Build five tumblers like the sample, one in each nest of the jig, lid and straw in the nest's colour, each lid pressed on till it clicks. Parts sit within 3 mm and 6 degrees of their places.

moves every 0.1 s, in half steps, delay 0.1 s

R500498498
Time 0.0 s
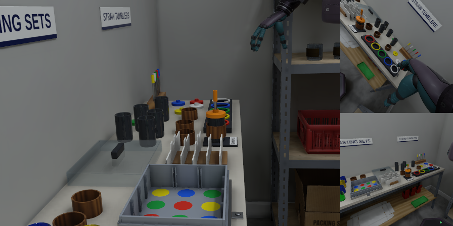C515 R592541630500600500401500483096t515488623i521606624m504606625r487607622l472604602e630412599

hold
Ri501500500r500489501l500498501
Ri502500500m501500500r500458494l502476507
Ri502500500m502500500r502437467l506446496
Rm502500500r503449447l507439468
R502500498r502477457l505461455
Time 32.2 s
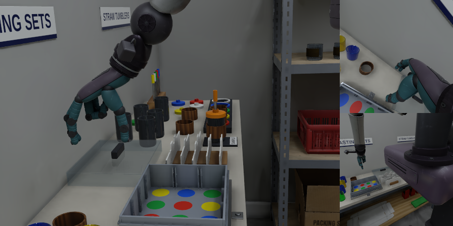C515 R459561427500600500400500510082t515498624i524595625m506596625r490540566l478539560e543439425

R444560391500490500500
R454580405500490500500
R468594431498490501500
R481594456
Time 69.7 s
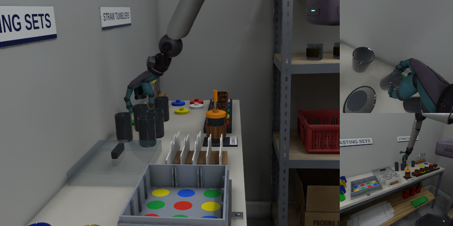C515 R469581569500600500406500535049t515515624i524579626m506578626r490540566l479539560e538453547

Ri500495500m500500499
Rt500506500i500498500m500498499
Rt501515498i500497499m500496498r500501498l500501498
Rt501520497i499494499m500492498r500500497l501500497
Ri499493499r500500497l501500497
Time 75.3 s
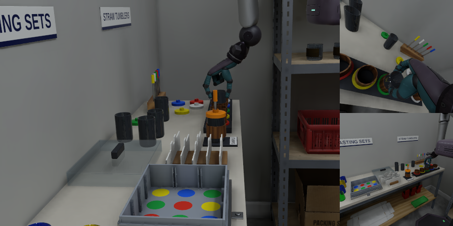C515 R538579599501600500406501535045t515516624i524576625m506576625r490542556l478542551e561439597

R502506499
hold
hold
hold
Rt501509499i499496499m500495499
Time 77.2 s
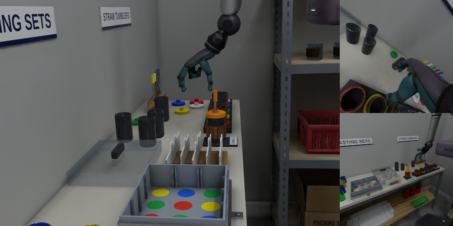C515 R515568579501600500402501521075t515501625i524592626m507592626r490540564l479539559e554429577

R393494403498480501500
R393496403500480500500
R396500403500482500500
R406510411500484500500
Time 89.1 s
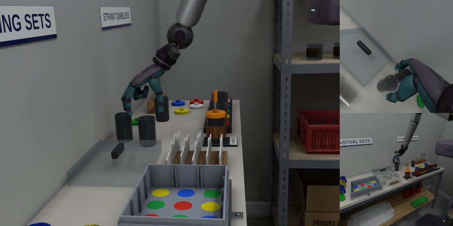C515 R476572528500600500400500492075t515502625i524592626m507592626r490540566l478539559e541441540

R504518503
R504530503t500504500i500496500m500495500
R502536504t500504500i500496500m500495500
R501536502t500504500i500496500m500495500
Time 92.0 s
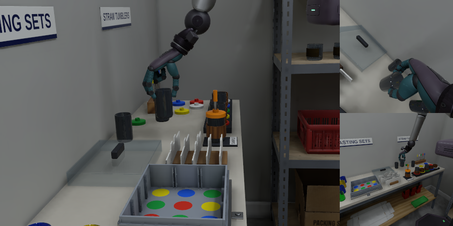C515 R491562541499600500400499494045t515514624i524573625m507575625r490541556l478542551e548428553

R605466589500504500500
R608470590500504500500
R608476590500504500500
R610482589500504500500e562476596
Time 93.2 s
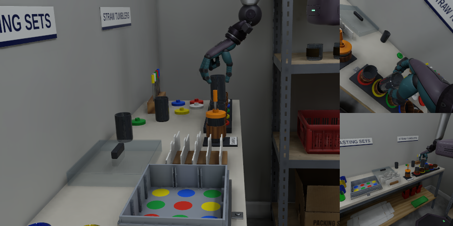C515 R535562579499600499400499500045t515514624i524573625m507574625r490543556l478542551e568424593

hold
hold
Rm499490497
hold
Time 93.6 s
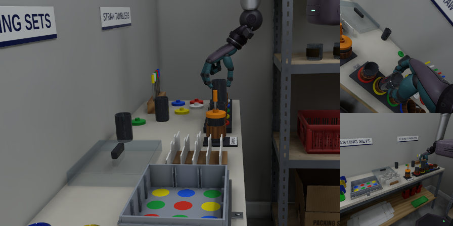C515 R535565579499600500400499500045t515514624i524573625m507574625r490543556l478542551e566427594

hold
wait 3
R501498497
hold
hold
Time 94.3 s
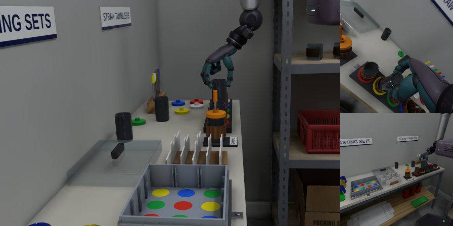C515 R535565579500600500400500500045t515514624i524573625m506574625r490543556l478542551e566427594

hold
hold
R498504496502502499500
R495508494504502500500
R495514494
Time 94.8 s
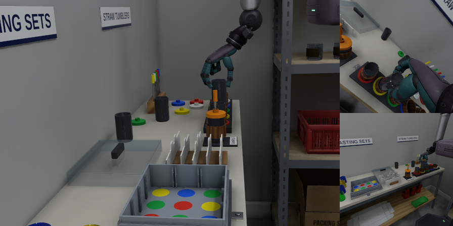C515 R535565579500600500400500500045t515514624i524573625m506574625r490543556l478542551e566427593

R498518496
R502526499
R502534499
R500542500
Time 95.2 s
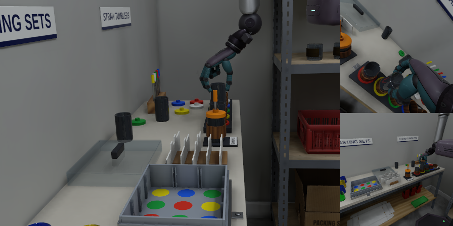C515 R534569578500600502400500501045t515514624i524573625m506574625r490543556l478542551e562430592

R502546499
R502546499
R502542499
R502532499
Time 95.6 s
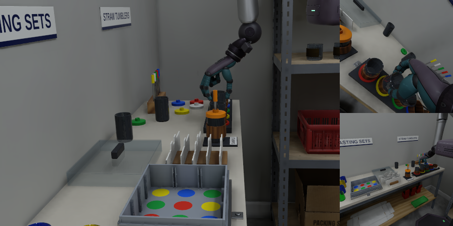C515 R534576578500600502400500501045t515514624i524573625m506574625r490543556l478542551e559437593

R502524499
hold
R503506501
hold
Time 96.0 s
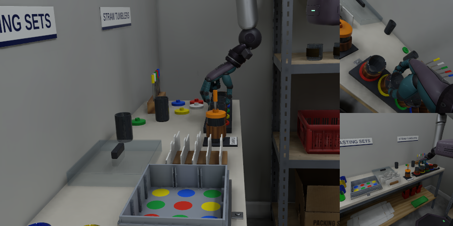C515 R534580578500600502400500501044t515514624i524573625m506574625r490543556l478542551e557442594

hold
hold
R502498499t500514499i499493499m501492498
R502496499t500505500i500498500m500497500
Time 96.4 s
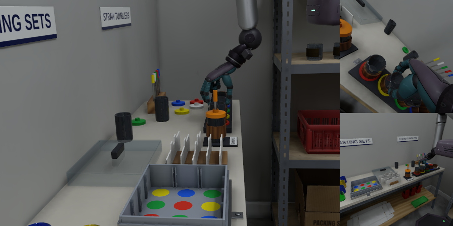C515 R534581579500600502400500501045t515514624i524573625m506574625r490543556l478542551e557442594

R502494499t500499500i500501500m500501500
R502492499t500497500i500503500m499503500
R502476499t500496500i500505500m500505500
R496460497500502500500t500486500i500519500m500517500r500498504l500498504
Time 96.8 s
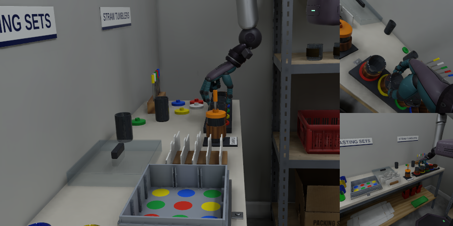C515 R534580578500600502400500501050t515511624i524575626m506576625r490543556l478542551e557442594

R473442487500510500500t500489500i500516500m500515500r500499503l500499503
R446436474500518500500t500494500m500510500r500498507l501498506
R413446458500528500500r500499504l501499503
R394462447500534500500t500502500l500500502
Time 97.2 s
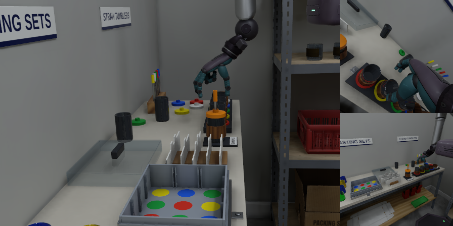C515 R529571576500600502400500507076t515500625i524592626m506592625r490541561l478540555e558434590

R379478441498538501500r500500502l500500502
R376488439498540501500r500500502
R373492438498544501500r500500502
R376494439501544502500r500500502l500500502
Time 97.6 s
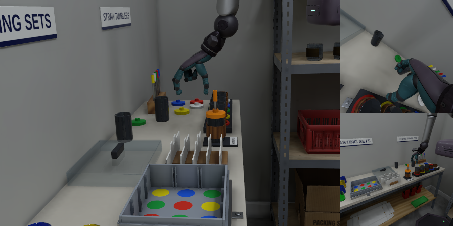C515 R510568568500600501404500527075t515502625i524592626m506592625r490541564l478539558e551429571

R380494439501544502500
R387494444501542502500l501500501
R405494452498536501500r500500501
R429496463498526501500
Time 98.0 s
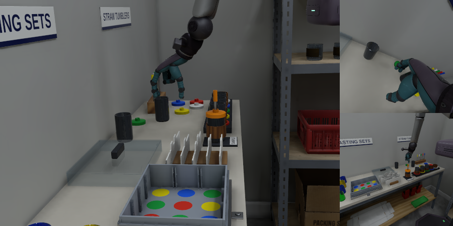C515 R491568559501600502413500550075t515502625i524592626m506592625r490541566l479539559e545432543

R452500478500520500500e521578311
R456498480499514503500e539612293
R454490477498512505500e555642293
R450484474498512505500e558642334
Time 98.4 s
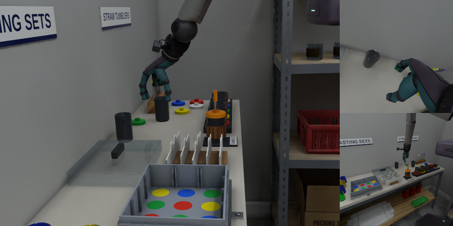C515 R482568554502600500420501559075t515502625i524592626m506592625r490541566l479539559e547443513

R449486475500514504500e550640384
R430492469501520502500
R409500459501526502500
R404510453500528500500
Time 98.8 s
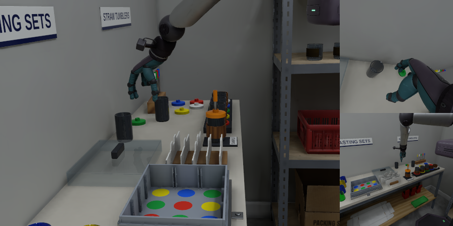C515 R472567549500600499425500566075t515502625i524592626m506592625r490541566l479539559e555465491

R413518458502528499500
R440526472500522500500
R468530485501514502500
R488522495
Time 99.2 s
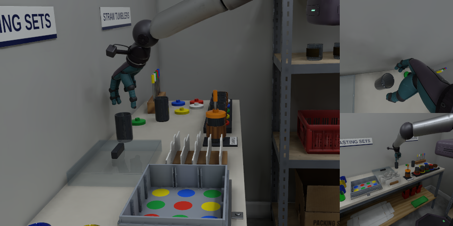C515 R458570543501600500435500576075t515502625i524592626m506592625r490541566l479539559e556485492

R496512497
hold
hold
hold
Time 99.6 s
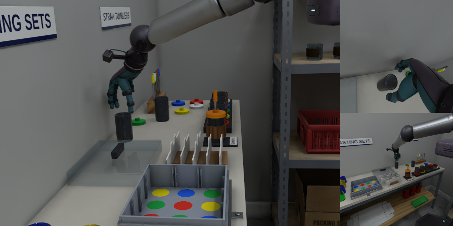C515 R457572542500600500436500577075t515502625i524592626m506592625r490541566l479539559e555489493

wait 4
R505498504
hold
hold
hold
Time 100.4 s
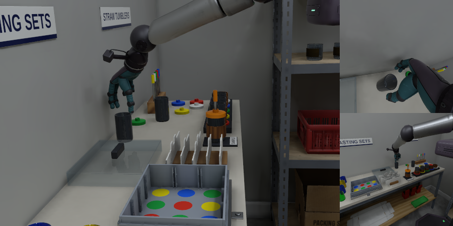C515 R457572542500600500436500577075t515502625i524592626m506592625r490541566l479539559e555489493

hold
R501506502t500504500i500496500m501495500
R501518502
R502530504t500504500i500496500m500495500e499530512
R504536503t500504500i500496500m500495500
R504536503i500496500m500495500
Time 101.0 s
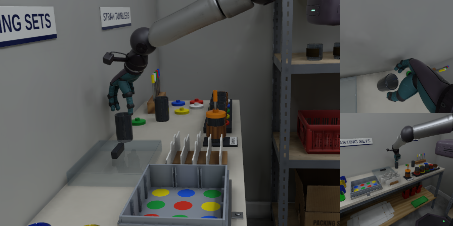C515 R457575542500600500436500577067t515505625i524588626m507587625r490541566l479539559e555490494

R503532501t500503500i500496500m500495500
R504524503t500504500i500495500m500495500
R503514501i500495500m500495500
R503508501t500504500i500495500m500495500
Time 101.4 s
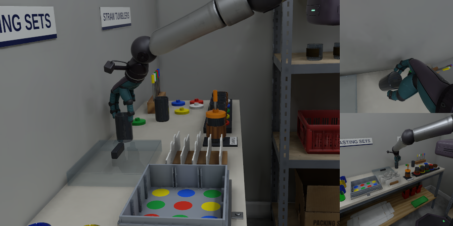C515 R457580542500600500436500577057t515509625i524583626m506581625r490541566l479539559e555494496

Rt500504500i500495500m500495500
Rt500504500i500495500m500495500
Rt500499500i500494500m500499500
Rt500499500i500494500m500501500
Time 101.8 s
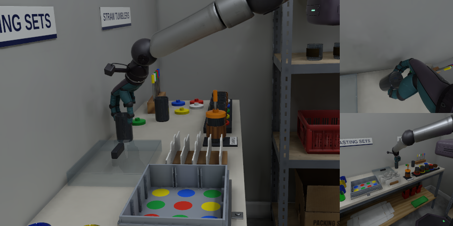C515 R457582542500600500436500577048t515513625i524577626m506576626r490541566l479539559e555495496

Rt500507499i499498499m500497499r500500499
Rt501515498i499496499m500493498r500500497l500500498
Rt501521497i499494499m500491498
Rt501518498i499492499r500500497l501500497
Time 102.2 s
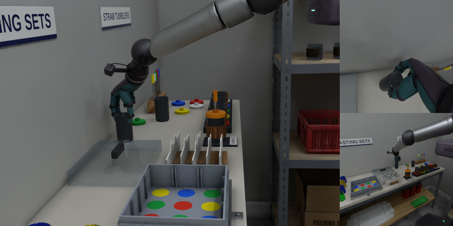C515 R457582542500600500436500577046t515513624i524575625m506575625r490541565l479539559e555495496

Rt501519497i499490498m500490497r500500497
Rt501518497r500500497l501500498
Rr500500497l500500498
R505486504
R507468505m499491498r500500497l500500498
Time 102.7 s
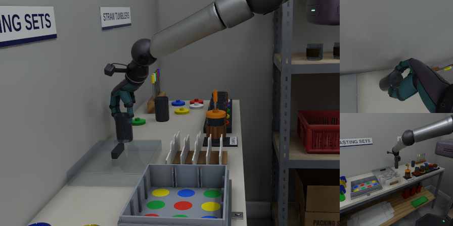C515 R457582542500600500436500577045t515514624i524575625m507574625r490540561l479539555e555495496

R522450520
R547442543r500501498l500501498
R574444568e507428467
R594454584e503418476
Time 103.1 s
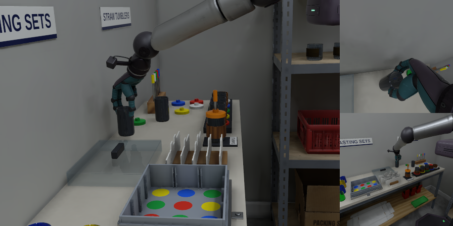C515 R460576545499600500436500577045t515514624i524575625m506574625r491540558l479540553e555490493

R603462590r499501499l500501499e496412488
R605466594
R607468593
R605468594r500501499l500501499e467368558
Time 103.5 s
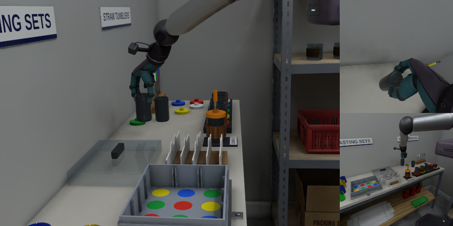C515 R475569559499600500436500577045t515514624i524575625m506574625r490542557l478541552e555475490

R604468590e466374574
R598472584501500497500e479418554
R594474582
R594474582
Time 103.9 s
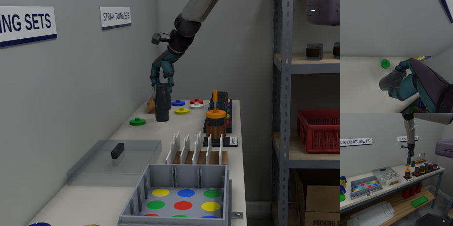C515 R490564573499600500436500577045t515514624i524575625m506574625r490542556l478542551e550455500

R597468587
R599466590
R601464594
R601466594
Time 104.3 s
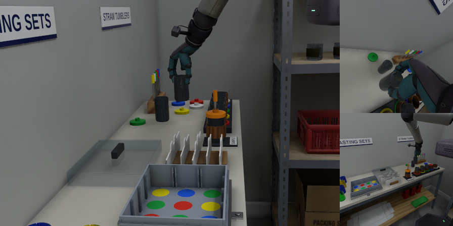C515 R506560586500600500436500577045t515514624i524575625m506574625r490542556l478542551e551460498

R603466593
R603468593t500519497r500501500
R605474594
R603492593
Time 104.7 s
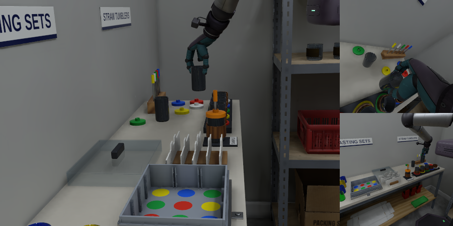C515 R522555601500600500436500577045t515514624i524575625m506574625r490543556l478542551e547467502

R598512589
R580540571
R557558549501500502500
R533562528
